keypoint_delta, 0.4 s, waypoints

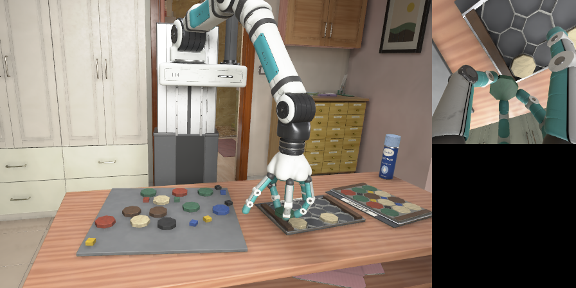R 185 353 721, 0 100 0, 45 0 -89, 42, tips 0 -29 146, 96 -31 141, 17 23 146, -17 24 146, -96 -31 142. Base. Camera 412, 1 26 97, 100 -4 0

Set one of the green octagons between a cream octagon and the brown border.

R586500533511501488493500512t500504499i499500500m497496498r502497498l500500500 B500500500
